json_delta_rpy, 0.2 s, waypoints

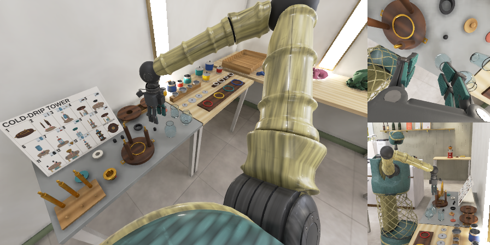R 626 -309 195, 0 0 -100, 38 -93 0, 58. Camera 113 -55 669, 56 -47 -68, -64 -77 0

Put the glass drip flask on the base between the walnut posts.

{"arm": {"position": {"x": 5.7, "y": -40.6, "z": -31.4}, "rotation": {"roll": -0.6, "pitch": -0.1, "yaw": 0.0}}}
